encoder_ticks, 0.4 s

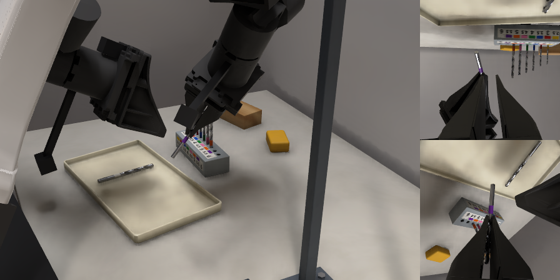R joints 25 37 87 41 60 -2, 417 -44 96, 0 55 -83, -51 72 48, 5. L joints 58 22 129 -22 132 36, 372 -22 97, 88 -14 -46, 9 99 -13, 14. Camera 84 -642 417, 46 77 -44, 86 -52 0
2328,2472,3038,2509,2729,2025,5,2709,2295,3517,1794,3552,2462,14

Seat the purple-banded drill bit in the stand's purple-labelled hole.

2369,2391,3148,2345,2883,2064,0,2597,2247,3517,1966,3402,2471,14
